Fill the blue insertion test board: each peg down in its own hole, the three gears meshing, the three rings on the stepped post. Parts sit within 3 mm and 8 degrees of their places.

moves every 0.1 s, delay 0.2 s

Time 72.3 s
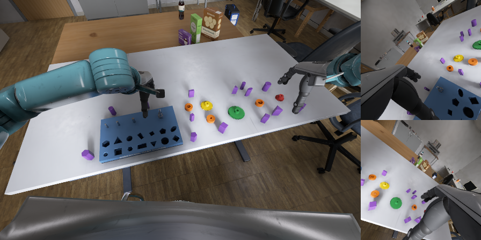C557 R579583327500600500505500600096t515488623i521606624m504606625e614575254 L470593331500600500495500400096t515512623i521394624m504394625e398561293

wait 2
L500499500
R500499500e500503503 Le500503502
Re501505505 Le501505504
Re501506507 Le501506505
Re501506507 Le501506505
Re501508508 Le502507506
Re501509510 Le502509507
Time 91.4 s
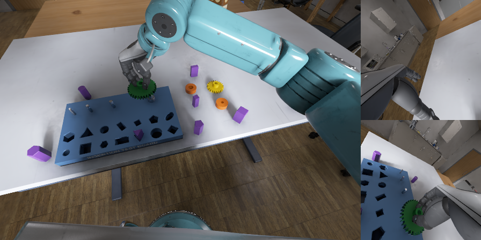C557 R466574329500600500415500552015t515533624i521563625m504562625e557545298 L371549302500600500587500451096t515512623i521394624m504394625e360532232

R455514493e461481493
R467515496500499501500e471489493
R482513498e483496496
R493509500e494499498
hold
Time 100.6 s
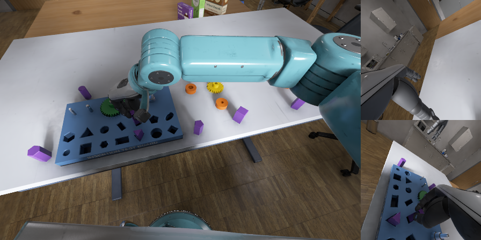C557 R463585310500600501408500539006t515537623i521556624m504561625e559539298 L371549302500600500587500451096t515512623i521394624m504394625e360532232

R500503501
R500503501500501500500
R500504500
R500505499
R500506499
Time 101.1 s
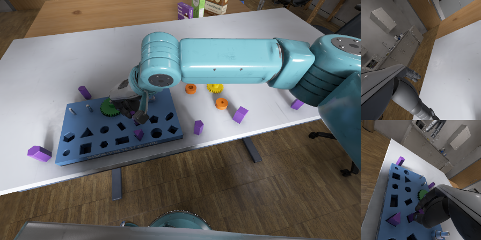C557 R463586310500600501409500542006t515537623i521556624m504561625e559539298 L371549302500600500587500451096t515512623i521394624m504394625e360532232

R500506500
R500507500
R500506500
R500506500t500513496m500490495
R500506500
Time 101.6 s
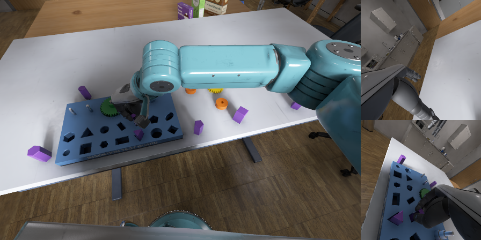C557 R463589310500600501409500542006t515537623i521556624m504561625e559541298 L371549302500600500587500451096t515512623i521394624m504394625e360532232

R500506500
R500504501
R500502501t499512496i500496499
Rm501491497
Rm501492497
Rt499511496i499497499
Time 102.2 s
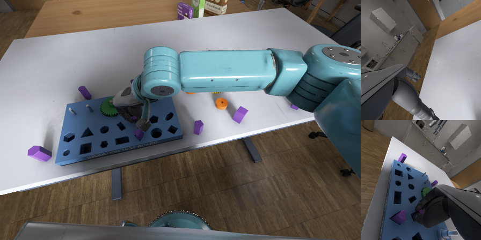C557 R463591310500600501409500542006t515537624i521556624m503560625e558543298 L371549302500600500587500451096t515512623i521394624m504394625e360532232

Rt499507498i500498499m501495498
R500501501t500501500i500499500m500499500
R500500501t500499500i500501500m500501500
Rt500499500i500502500m500502500
R500499500t500499500i500503500m500502500
R500498500t500498500i500503500m500503500
R501495500t499495500i500506501m500504500
R504490500500501500500t499494500m500503500
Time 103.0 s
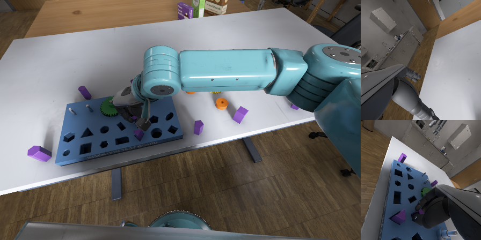C557 R463591310500600501409500542011t516534624i522558624m503562625e558542298 L371549302500600500587500451096t515512623i521394624m504394625e360532232

R513485499500503500500i500505501
R530483498500506500500t500494500i500507500m501505500
R545486497500508500500e541489496
R554492497500510500500e549492491
R557498497499511499500m500501500e551496487
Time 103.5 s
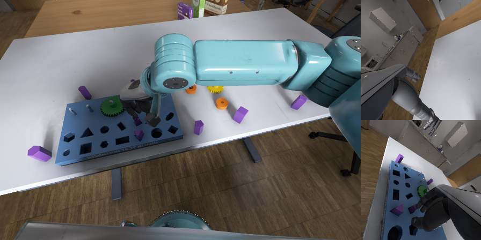C557 R472585309500600501412499547026t515526624i522567625m504568625e565540298 L371549302500600500587500451096t515512623i521394624m504394625e361532232

R558500496499512500500t500499500e552499482
R556502496499511500500
R549504496499509499500
R538507497499507499500
R524508498499505499500
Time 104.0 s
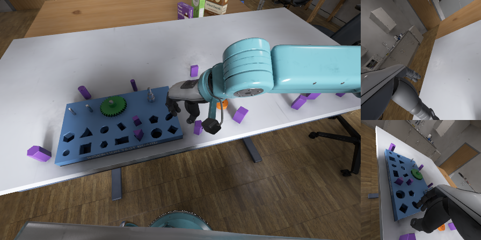C557 R501583307500600501423499563030t515524624i522570625m504570625e591538290 L371549302500600500587500451096t515512623i521394624m504394625e360532232

R513508499
R505505500500501500500
hold
hold
R500505499
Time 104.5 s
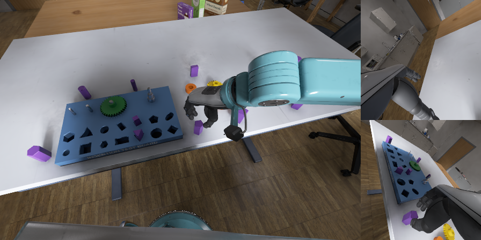C557 R510587306500600500427500568031t515524624i522570625m504570625e601540283 L371549302500600500587500451096t515512623i521394624m504394625e360532232

R500511499t500502500i500498500m500497500
R500514499500501500500t500505500i500493500m500495500
R500514500i500496500m500495500
R500509500t500504500i500496500m500495500
R500504500t500504500i500496500m500495500
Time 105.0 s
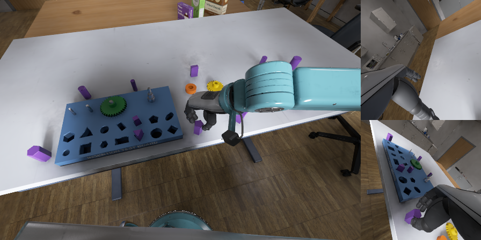C557 R510591306500600500427500569024t515527624i522566625m504566625e601542283 L371549302500600500587500451096t515512623i521394624m504394625e360532232

Rt500499500i499500500m500499500
Rt501507498i499497499m500498499
Rt501514496i499492497m500496498
Rt502519494i500489496m500494497
hold
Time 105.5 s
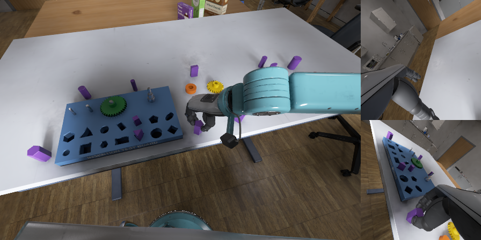C557 R510593306500600500427500569019t515529624i521563625m504563625e601544283 L371549302500600500587500451096t515512623i521394624m504394625e360532232

R498495501t501512497i500492498m500495499
R495485501500502500500
R486478503500506500500e483485513
R473476505500512500500m501495498
R463480507500516500500
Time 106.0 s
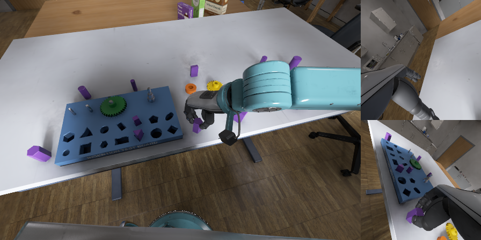C557 R509589307500600500429500570017t515530624i522563625m504563626e600542284 L371549302500600500587500451096t515512623i521394624m504394625e360532232

R458487508500518500500
R457495508500518500500t500513496
R458499508500518500500t501515495i499491497e442496515
R461502507500517500500t501517494i499490496m500494497
R467503507501515500500t501518494i499489496m500493497
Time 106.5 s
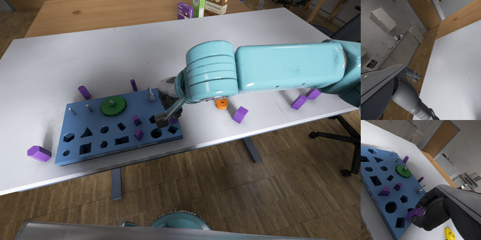C557 R489582310500600499452501588017t515530624i522562625m504563626e577538295 L371549302500600500587500451096t515512623i521394624m504394625e360532232

R475505505501511500500
R484505503501507500500
R491504501500504500500t501514496i499491498m500494498
Rt501511497i499493498m500495498
hold
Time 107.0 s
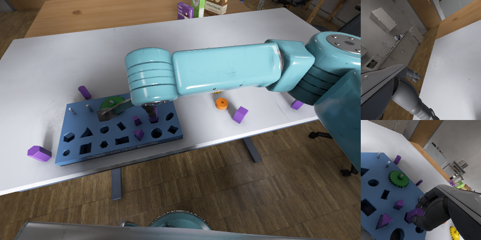C557 R476584313501600500471500596016t515531624i522562625m504563625e556538298 L371549302500600500587500451096t515512623i521394624m504394625e361532232

hold
R501500501501500501500
R503500501502500501500
R503501501502500501500
hold
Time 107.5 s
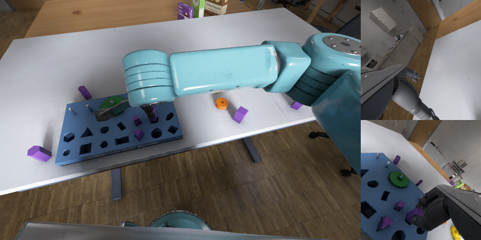C557 R475584314500600500473500596017t515530624i521562625m504563625e555539298 L371549302500600500587500451096t515512623i521394624m504394625e360532232

R500503500
R500505500
R500506500
R500506500
R500506500
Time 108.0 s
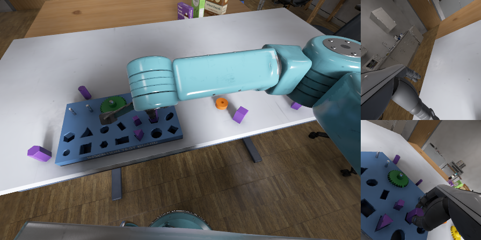C557 R476586314499600502473498596017t515530624i521562625m504563625e556539298 L371549302500600500587500451096t515512623i521394624m504394625e360532232

R500506500
R500506501
R500506501
R500506500t500512497
R500506500
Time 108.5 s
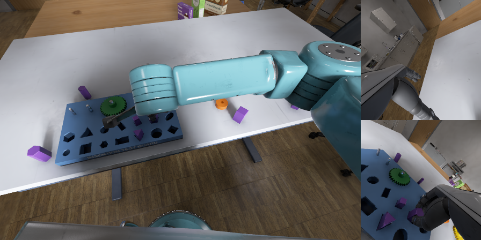C557 R476589314499600502473498596017t515530624i521562625m504563625e556541298 L371549302500600500587500451096t515512623i521394624m504394625e360532232

R500506500
hold
Rt500514496i499492498m501495498
Rt500516495i499491497
Rt500518494i499489496m501494497
hold
Rt500510497i500494498m500497499
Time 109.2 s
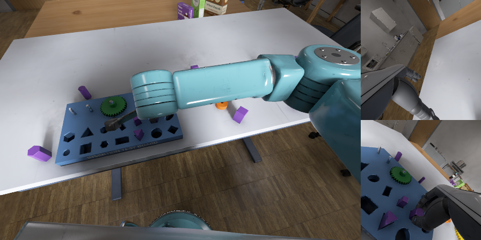C557 R476591314499600502473498596018t515530624i521562625m504563625e556543298 L371549302500600500587500451096t515512623i521394624m504394625e360532232

Rt500501500i500499500m500499500
R501501501t500499500i500501500m500501500
R501500500t500499500i500502500m500502500
R501499500t500498500i500503500m500503500
R500498500t500498500i500503500m500503500
R502495501t500497500i500503500m500503500
R505490502t500498500m500503500e506491501
R515485506t500496500i500504500m500505500e516487501
R530481511t500491500i500510500m500510500
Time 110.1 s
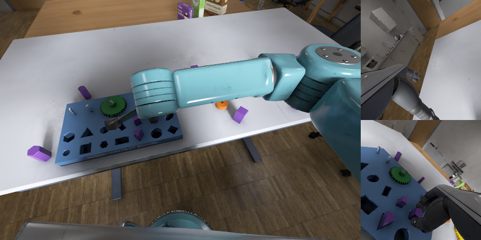C557 R476590314499600502473498596025t515526624i521566625m504566625e556542298 L371549302500600500587500451096t515512623i521394624m504394625e360532232

R542482515t500490500i500511500m500510500
R549486518
R551491519
R552494520e550494484
R552497520499501499500
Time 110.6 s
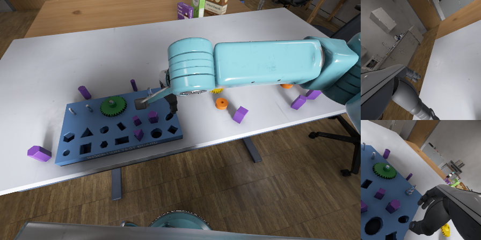C557 R490582319499600502473498596045t515517624i522577625m504577625e573537296 L371549302500600500587500451096t515512623i521394624m504394625e360532232

R552498519
R552500519
R552500519
R552500520500501500500e535498474
R552500520e530497475
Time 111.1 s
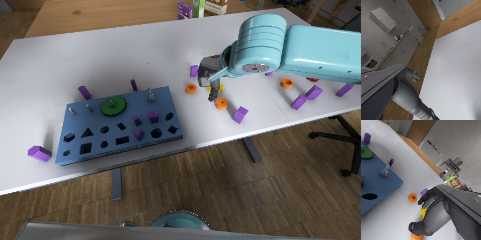C557 R520580330500600501473499596048t515515624i522579625m504579625e598536286 L371549302500600500587500451096t515512623i521394624m504394625e360532232

R552500520e527498475
R552500519
R552500519
R552500519500501500500
R552501520
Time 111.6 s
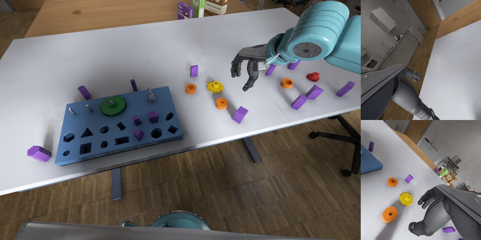C557 R547580340500600501474499597048t515515624i522579625m504579625e613536273 L371549302500600500587500451096t515512623i521394624m504394625e360532232

R552501520
R552503519
R551507519499501499500e504499494
R550512519e501500498
R548515519
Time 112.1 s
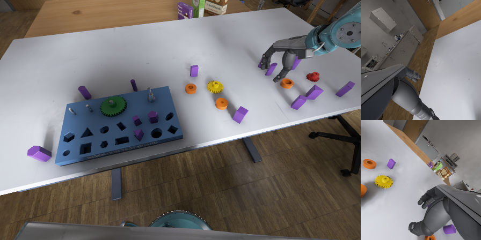C557 R572580349499600501475499597048t515515624i522579625m504579625e619537265 L371549302500600500587500451096t515512623i521394624m504394625e360532232

R543521516
R534524512
R522523508
R511518504
R504511502
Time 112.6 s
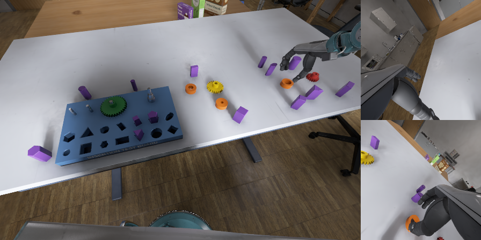C557 R596589358500600500475500597049t515515624i522579625m504579625e619540265 L371549302500600500587500451096t515512623i521394624m504394625e360532232

R502505501
hold
hold
hold
R500504498500501500500
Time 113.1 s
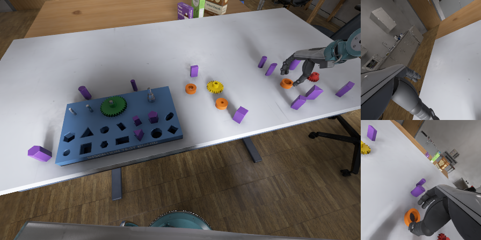C557 R601595360500600500476500597049t515515624i522579625m504579625e618542266 L371549302500600500587500451096t515512623i521394624m504394625e360532232

R500508497t501504500i500498500m500498500
R500512497t501506500i500495500m500495500
R500514499
R500511500t500504500i500496500m500495500
Rt500503500i500496500m500496500
R500501500t500503500i500496500m500496500
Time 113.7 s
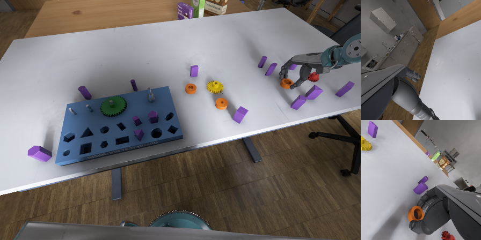C557 R601599359500600500476500597040t515520624i522575625m504575625e618543265 L371549302500600500587500451096t515512623i521394624m504394625e360532232

Rt500499500i500501500m500501500
Rt500507499i499497500m500499500
Rt501515497i499492499m500496499
Rt501519495i499488497m500494498
R499494500t501517496m500494498
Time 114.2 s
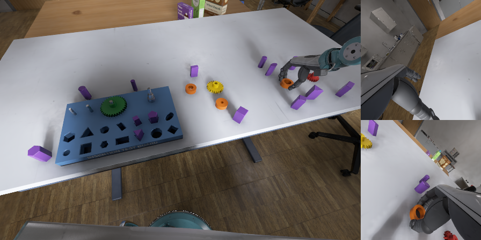C557 R601601359500600500476500597036t515521624i521572625m504572625e618544265 L371549302500600500587500451096t515512623i521394624m504394625e360532232

R498482499t501517496i500488497m501492498
R492468498
R484458497500499500500t501516496i500489498e503482499
R475455495500498500500i499490498m500493498e502480500
R467458493500498500500t501515496i499491498
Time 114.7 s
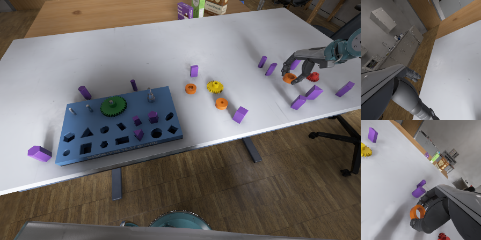C557 R599592358500600500476500597032t515524624i522570625m504571625e619542265 L371549302500600500587500451096t515512623i521394624m504394625e360532232

R459464492500498500500t501514497m500494498
R453471491500497501500t501513497i499492498
R449479490499497500500
R447486489499497500500t501512498m500495499
R445492489500497500500e488493515
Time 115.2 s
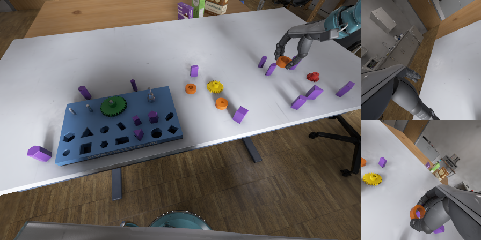C557 R581574355500600501473499596032t515523624i521571625m504571625e618534266 L371549302500600500587500451096t515512623i521394624m504394625e360532232

R445497489500496501500e486494516
R444499489500496501500
R444500489500497500500i500493499
R444500489500497500500t500512497
R444500489500496500500i500494499
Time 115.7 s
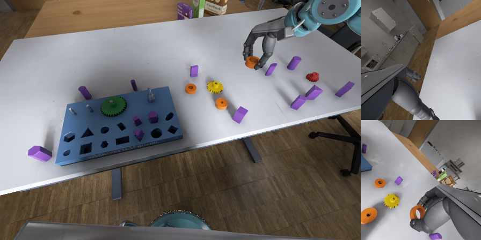C557 R550570349500600500467499594033t515523624i521570625m504571625e611531275 L371549302500600500587500451096t515512623i521394624m504394625e360532232

R445500489500496501500t500511498e472495522
R445500489500497501500t500510498m501496499
R445500489500497500500
R444499489500497500500
R444500489500496500500
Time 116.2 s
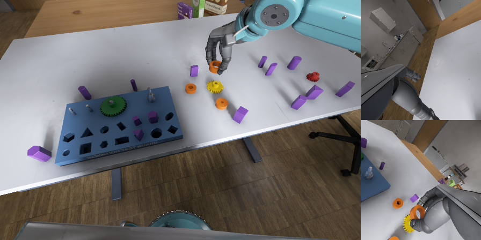C557 R524570344500600500462500592033t515523624i521571625m504571625e597529286 L371549302500600500587500451096t515512623i521394624m504394625e360532232

R445502489500496500500e458496516
R445506489500497500500e458497513
R445509489500497501500e455501511
R448515489500497501500
R452520490501497500500
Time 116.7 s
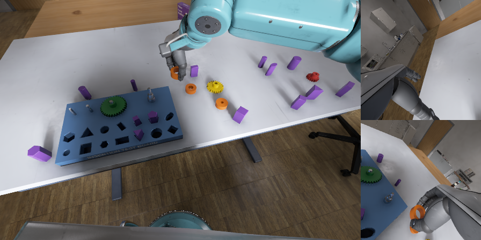C557 R491571338500600500456500590033t515523624i521571625m504571625e576528296 L371549302500600500587500451096t515512623i521394624m504394625e360532232

R462525492501497500500
R476528495
R489526498
R496520499
R499511500
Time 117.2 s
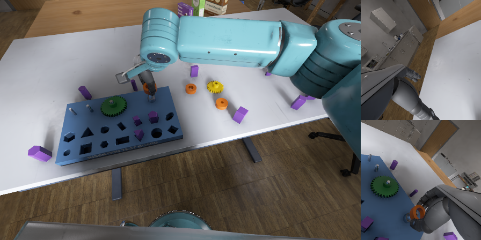C557 R472583334500600500452500588033t515523624i521571625m504571625e557534298 L371549302500600500587500451096t515512623i521394624m504394625e361532232

R500505500
hold
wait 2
R501500500
R501502500500500499500
R501503500
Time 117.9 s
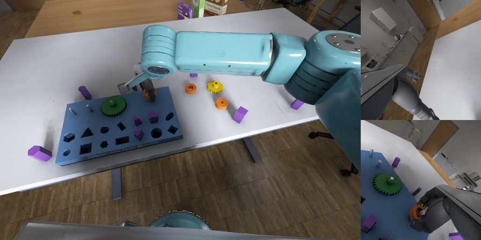C557 R471588334500600501452499588033t515523624i521571625m504571625e556538298 L371549302500600500587500451096t515512623i521394624m504394625e360532232

R500503500
R500503500e498497501
R500504500t502510498
R500505500
R500506500
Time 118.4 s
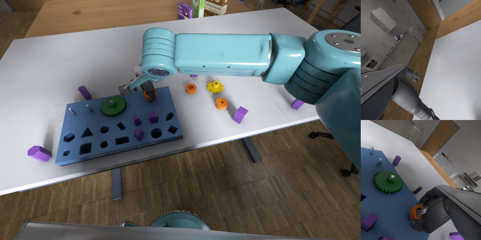C557 R472589334501600500452500588033t515523624i521571625m504571625e556537298 L371549302500600500587500451096t515512623i521394624m504394625e360532232

R500506500
R500506500
R500506500
R500506500
R500505500
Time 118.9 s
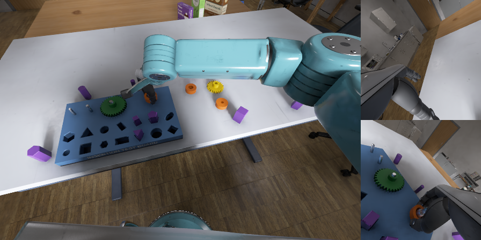C557 R472592334501600500452500588033t516523624i521571625m504571625e556539298 L371549302500600500587500451096t515512623i521394624m504394625e360532232

R500504500
hold
Rt500511498
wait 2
R500501500t500507499i500496499m500497499
R500500500t500502500i500499500m500499500
R500499500t500499500i500501500m500501500
Rt500499500i500502500m500502500
R500498500t500498500i500502500m500502500
R501497500t500498500i500503500m500503500
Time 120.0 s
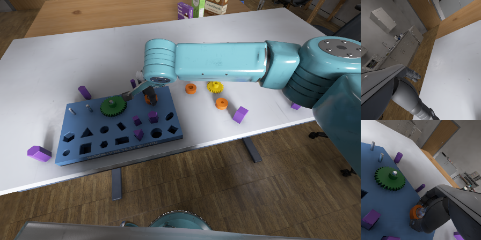C557 R472593334501600500452500588035t516522625i522572625m504572626e556540298 L371549302500600500587500451096t515512623i521394624m504394625e360532232

R503493502t500496500i500504500m500504500
R508489505500499500500
R521487512500498500500t499497500
R535488518500496500500i500501500m500501500
R543492522500495500500t499498500i499502500m500502500
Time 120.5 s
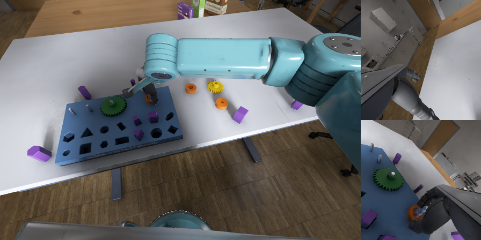C557 R473591334501600501452500588042t516518625i522576625m504576626e557538298 L371549302500600500587500451096t515512623i521394624m504394625e360532232

R545497524500495500500e537496494
R545502525499495500500
R544505524499495500500t500499500
R536511519500496500500
R527516514500498500500
